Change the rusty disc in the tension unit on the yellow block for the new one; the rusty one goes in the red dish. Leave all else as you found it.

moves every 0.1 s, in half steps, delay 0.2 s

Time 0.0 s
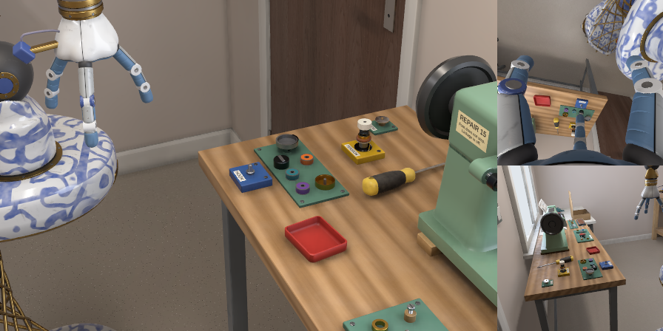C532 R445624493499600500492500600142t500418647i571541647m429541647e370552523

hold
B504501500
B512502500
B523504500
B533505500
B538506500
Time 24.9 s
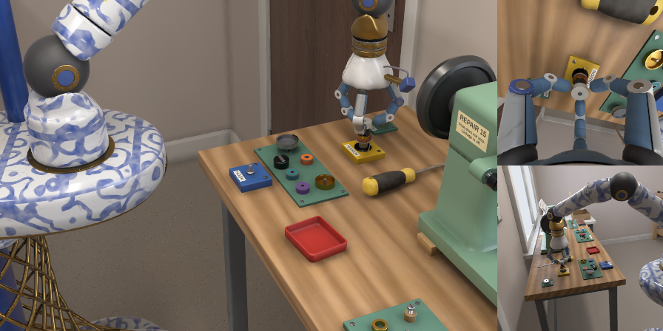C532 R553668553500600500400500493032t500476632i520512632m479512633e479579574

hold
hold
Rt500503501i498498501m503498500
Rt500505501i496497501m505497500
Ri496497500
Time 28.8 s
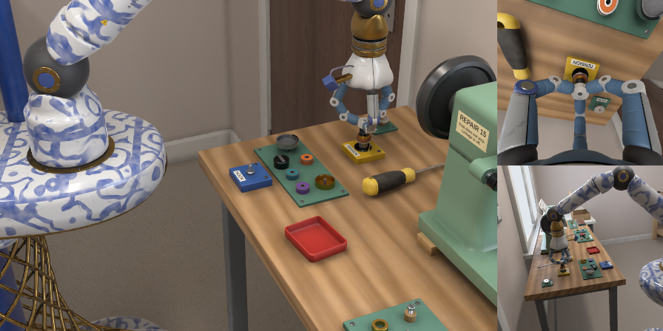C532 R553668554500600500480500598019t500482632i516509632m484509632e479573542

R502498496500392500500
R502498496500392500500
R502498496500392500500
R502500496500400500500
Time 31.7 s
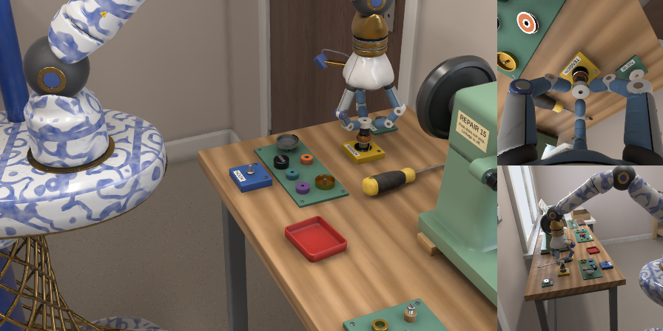C532 R554668554500600500588499547031t500477632i520512632m479512632e479572551

R500500500500608500500
R500500500502608500500
R500500500500608500500
R498498500500608500500
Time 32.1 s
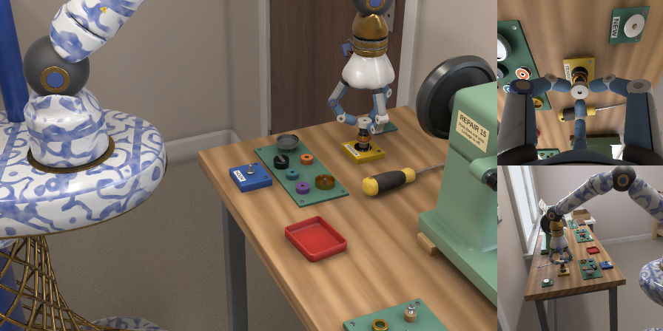C532 R553668553500600500595500469031t500477632i520512632m479512632e479573556

R500498502500608500500
R500500500500608500500
R500500500500608500500
R500500500500608500500
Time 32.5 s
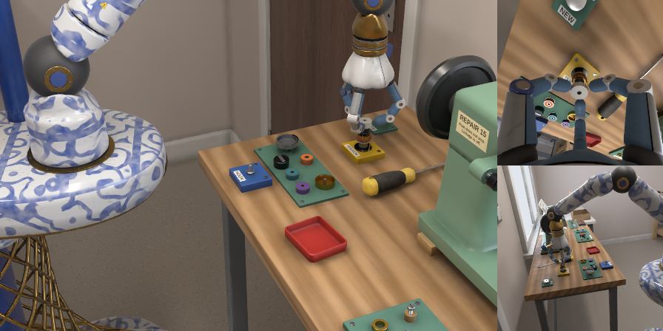C532 R553667554500600500542500409031t500477632i520512632m479512632e479574562

R500500500500608500500
R500500500500608500500
R498500500500608500500e501512532
R498500500500608500500
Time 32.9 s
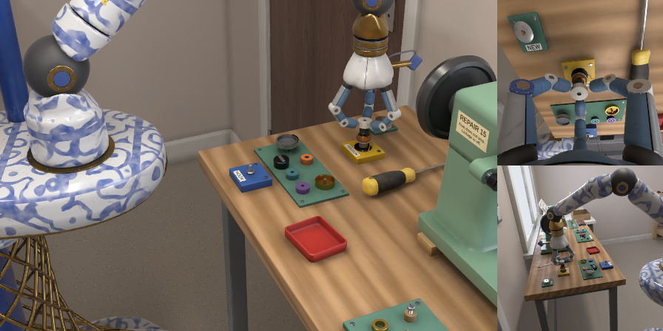C532 R554668553500600500463500407031t500477632i520512632m479512632e479576567

R500500500500608500500
R500500500500608500500
R500500500500600500500
R500500500500562500500
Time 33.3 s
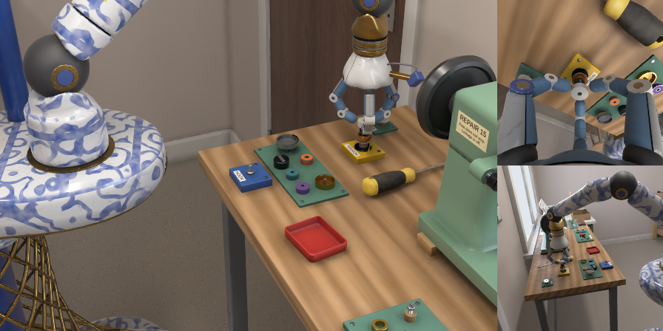C532 R553668553500600500407500464031t500477632i520512632m479512632e479578573

R500500500
hold
hold
R500500500500500500500t500502500i498499500m502499500
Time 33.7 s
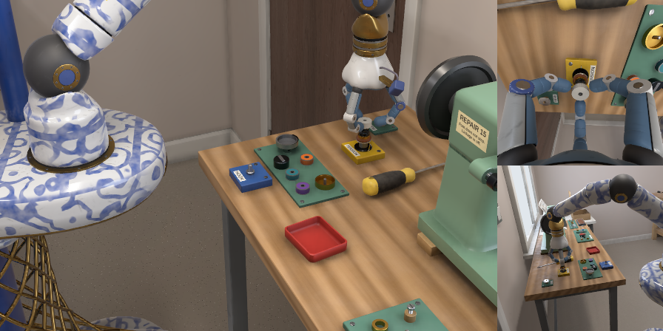C532 R553668553500600500401500511031t500477632i520512632m479512632e479580576

Rt500505500i496498500m504498500
hold
Ri496497500m504498500
Rt500498500i496497500m504497500
Rt500500499i498498498m503498498
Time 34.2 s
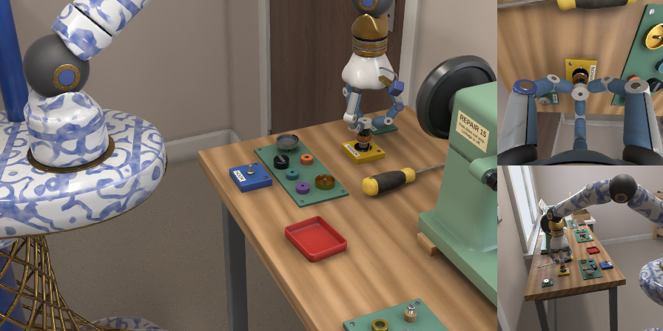C532 R553668553500600500401500511025t500480632i517510632m482511632e479580576

Rt500504497i493496495m507496495
Rt500509495i488494491m512493491
R500498500500498500500i488493491m513493491
R500496500500484500500m512493492
R500496500500464500500i488494492
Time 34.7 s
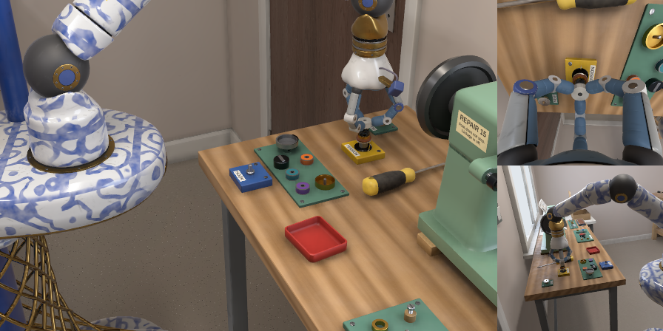C532 R553668553500600500401500511021t500482631i516509632m484510632e479580576

R500494500500434500500
R502494500500408500500i489493492
R500496500500398500500
R500496500500394498500
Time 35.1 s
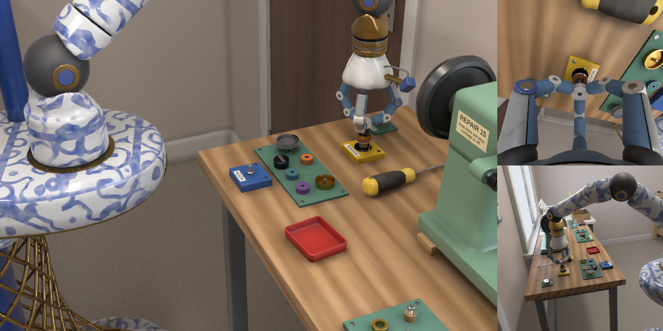C532 R553668553500600500404500474020t500482631i515510632m483508632e479579574

R500496498500394498500
R500496498500394500500
R500496500500394500500m513496492
R500496498500394500500
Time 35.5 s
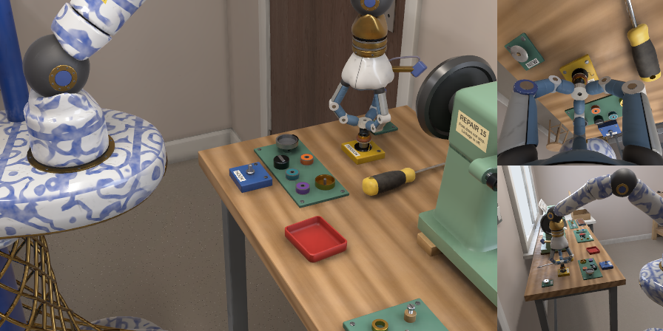C532 R553668554500600500451500413020t500482631i514509631m483508632e479576569

R500496498500396500500
R500496498500396500500
R500496498500394498500
R500496498500394498500
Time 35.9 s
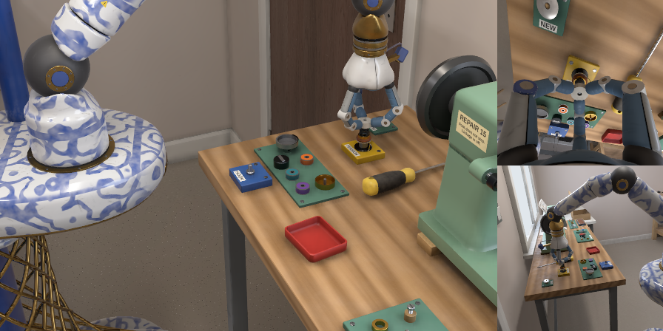C532 R553668554500600500528500404020t500481631i515509631m483508632e479574563

R500496498498394500500
R500496498498394500500
R500496496500394500500
R500496496500394500500
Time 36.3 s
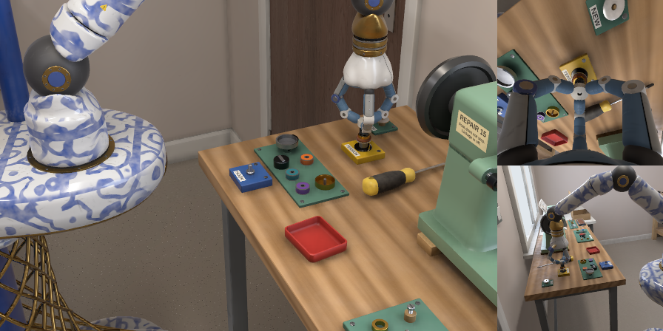C532 R553668554500600500588500453020t500481631i515509632m484508632e478573558

R500496496500396500500
R500496496500396500500e500500482
R500496496500394500500
R500496496498394500500
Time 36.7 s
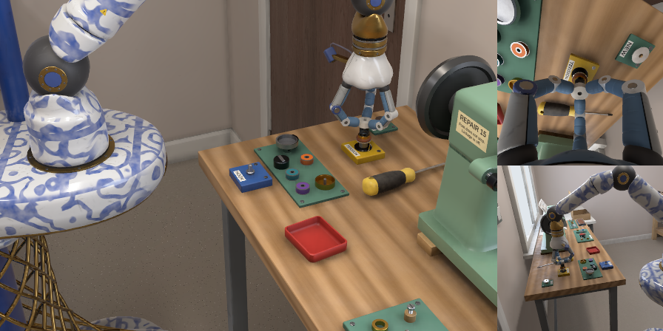C532 R553668554500600500595500530020t500481631i516509632m484509632e479572552

R502496496498394500500
R502496496500394500500
R502496496500396500500
R500498496500394500500
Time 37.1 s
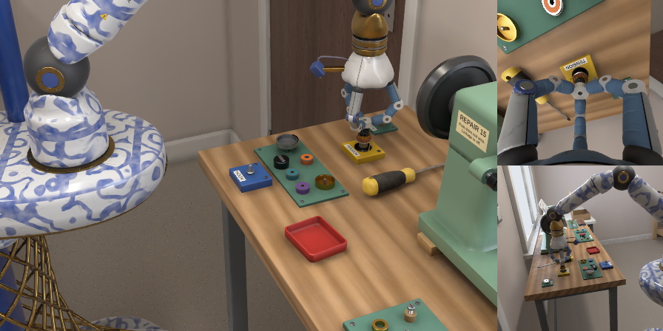C532 R553668554500600500545500590020t500482631i516509632m485509632e479572548

R500498496500394500500
R500498496500394500500i488491492m512495493
R500498496500394500500
R500498496500394500500
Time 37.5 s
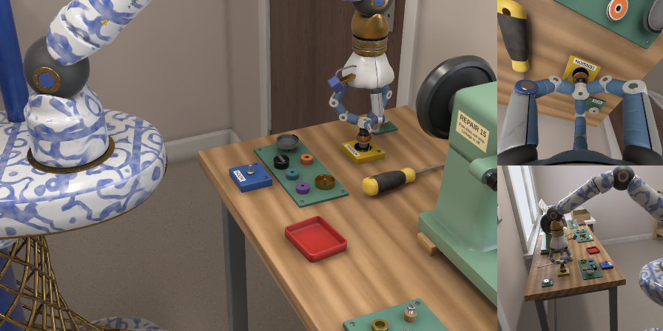C532 R553668554500600500467500594020t500482631i516510632m484510632e479573542

R500498496500394500500m512495492
R500498496498396500500
R500498496498396500500
R500498498500402500500
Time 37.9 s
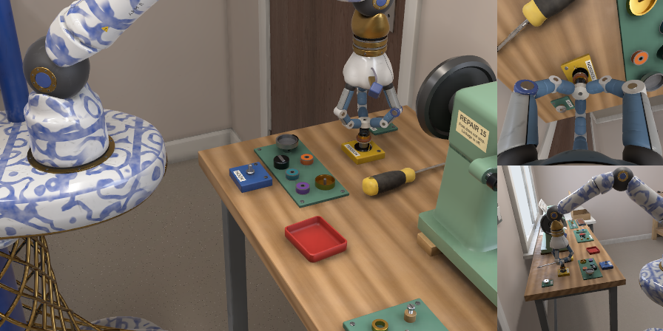C532 R553667554500600500409500542020t500482631i515509632m484510632e480574537

R500496498500438500500
R500494496500478500500
hold
hold
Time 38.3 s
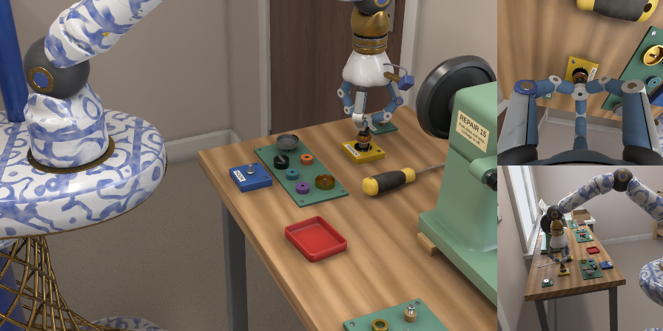C532 R553666554500600500401500486020t500482631i516508632m484511632e480575532

R500500498
Ri489494492m512494492
hold
hold
R496484500
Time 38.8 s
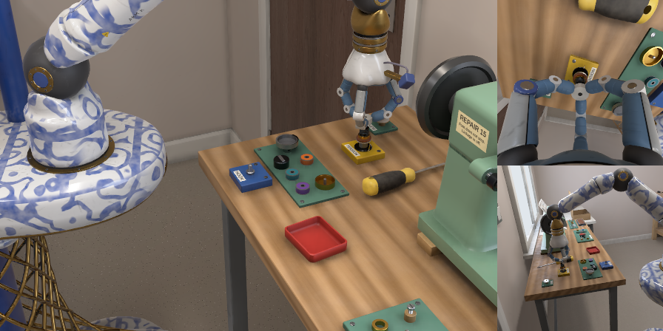C532 R553666554500600500401500486020t500482631i516508632m484511632e480575532

R490470506
R471478531
R453492555
R443500567
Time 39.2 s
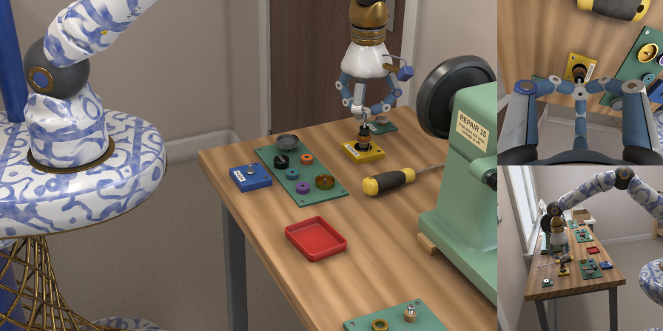C532 R552662555501600500401500486020t500482631i516508632m484510632e478574533

R445510563
R465532541
R486552516i488495492m512493492
R498562502
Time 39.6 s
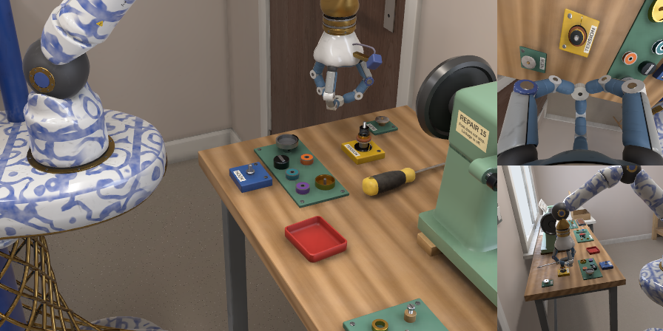C532 R541663568501600500401501486020t500482631i516508632m484510632e473567537

R498562500
R500554500
R500542500
R500532500
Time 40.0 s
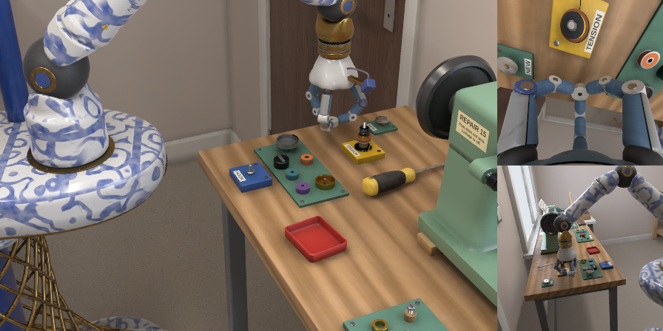C532 R540677569500600500401500487020t500482631i515510632m484509632e477571538

R500522500
R500512500
hold
hold
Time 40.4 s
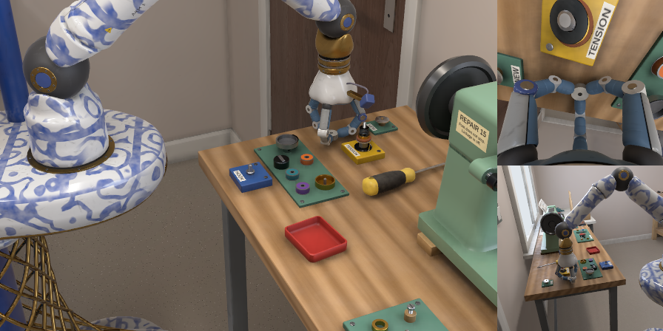C532 R540683569500600500401500487020t500482631i515510632m484509632e480574538

Rt500504498i494496496m507497496
R500500500500502500500t500500499i499500500m501500500
Rt500499500i501500500m499500500
Rt500498500i501501500m499501500
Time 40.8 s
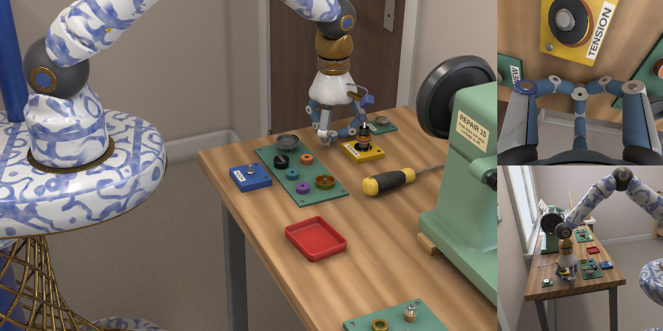C532 R540683569500600500401500487020t500482631i515510632m483509632e480574538

Rt500498500i502501500m498501500
R500496498t500497500i502501500m498502500
R500482498t500496500i503502500m497502500
R500460500i504502500
R500436500t500498501
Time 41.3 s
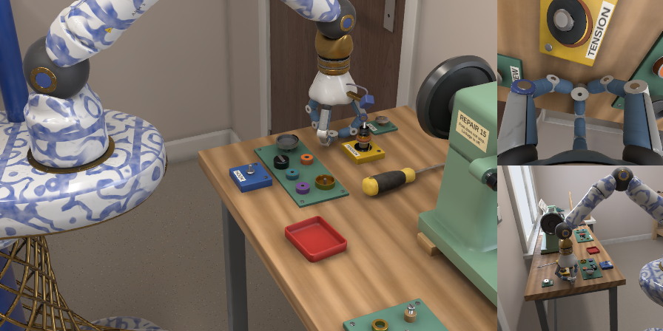C532 R540683569500600500401500488026t500479631i517511632m481510632e480574538

R502420498m499501500
R508420488
R522430476
R539460455
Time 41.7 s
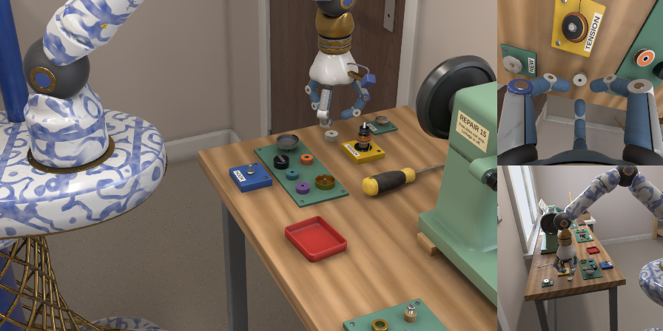C532 R540670569500600500401500488033t500476632i521513632m479512632e475569538

R553490439500498500500
R551516441
R537532455
R520540476500500500500
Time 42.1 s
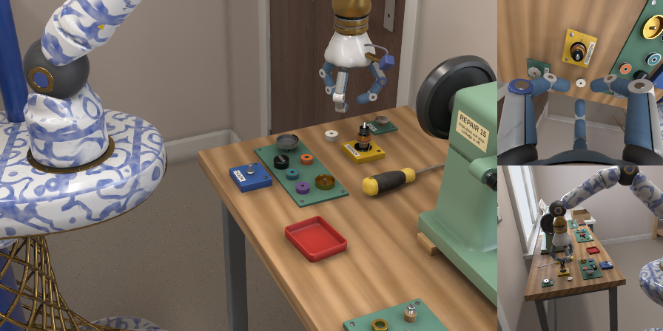C532 R548661560500600500401500487033t500475632i521513632m478512632e475570534

R508540492
R500532500
R500522502
R500512500
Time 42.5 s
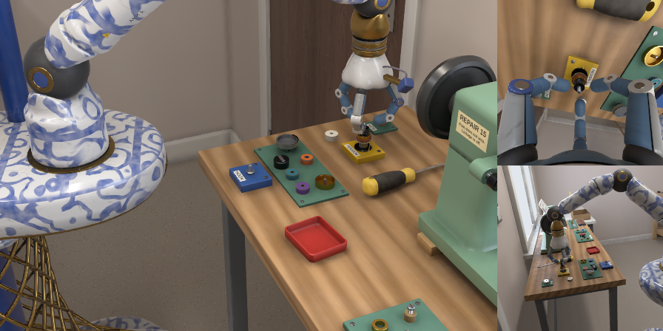C532 R553669554500600500401500487033t500475632i521513632m478512632e480576532

hold
hold
hold
hold
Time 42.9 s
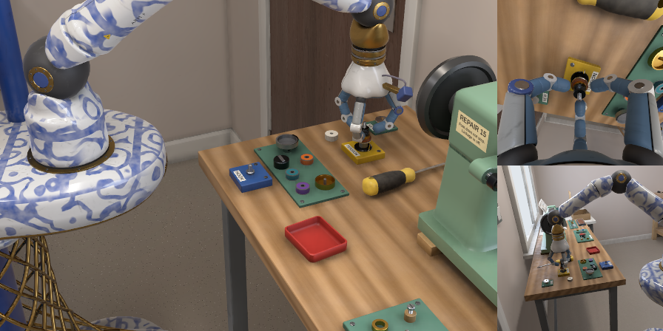C532 R553672554500600500401500487033t500475632i521513632m478512632e481577532

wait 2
Rt500505500i496497500m504498500
hold
Rt500505500m504498500
Rt500503500i496497500m504497500
Rt500503500i496497500m504497500
Rt500503500m504497500
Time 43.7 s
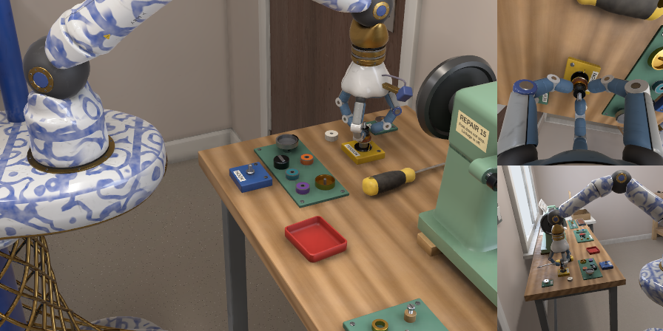C532 R553672554500600500401500487025t500480632i518511632m482511632e481577532

Rt500503500i496498500m504498500
Rt500504500i496498500m504498500
Rt500499500i498499500m501500500
Rt500501499i498499498m503499498
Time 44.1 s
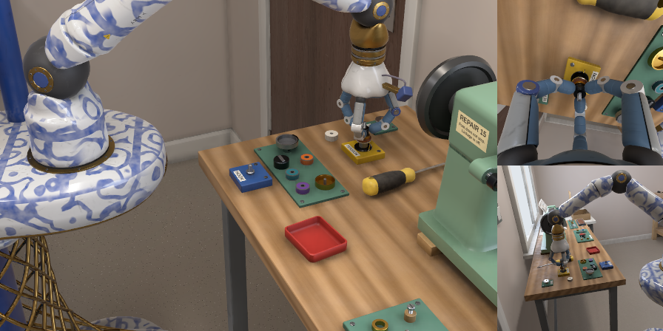C532 R553672554500600500401500487016t500484632i514508633m486508633e481577532

Rt500502498i496498496m505497496
hold
R500494500t500503498
R500480500i496498498m504498498
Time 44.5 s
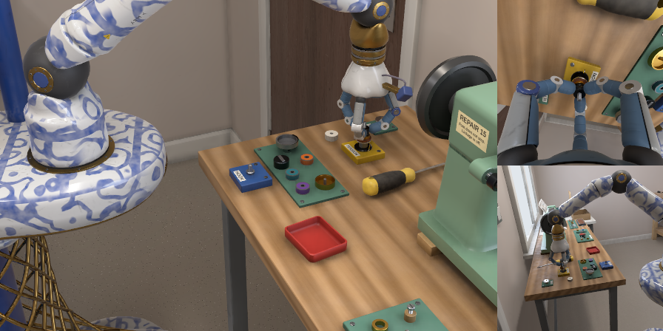C532 R553672554500600500401500487014t500484632i513507632m487507632e481577532

R500470500
R500468500
R498468500500504500500
R494468502500512500500
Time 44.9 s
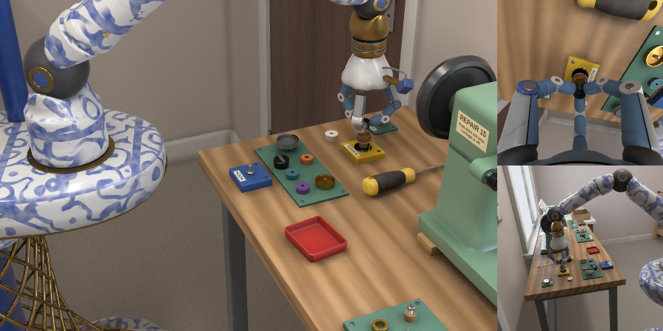C532 R553667554500600500401500487014t500484632i513507632m487507632e480576532

R486472508500522500500
R478484516500532502500
R474494520500536502500
R472498523500538500500
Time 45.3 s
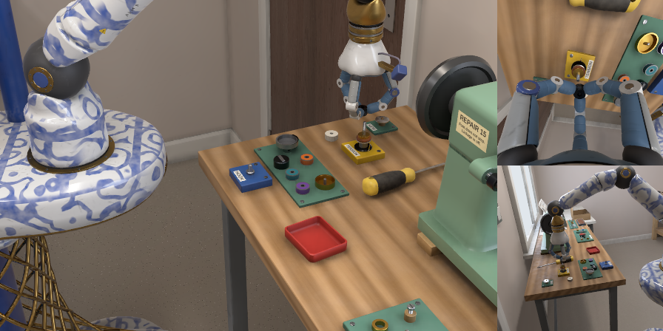C532 R551661555500600500400500499014t500484632i513507632m487507632e477572533

R470498523500538500500
R470498523500538500500
R472500523500536500500
R472500523500536500500
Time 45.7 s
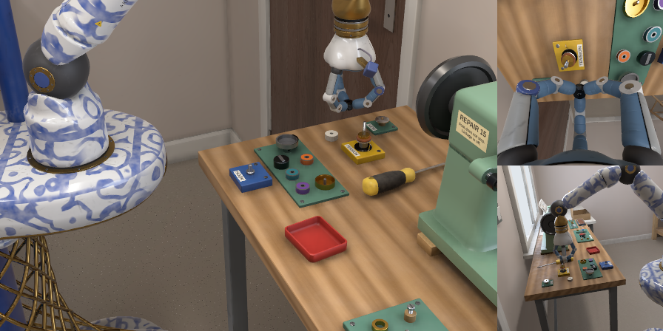C532 R545661560500600500404500527014t500484632i513507632m487507632e473568536

R470500521500538502500
R470500523502538502500
R472502521502538500500
R472506521500536500500
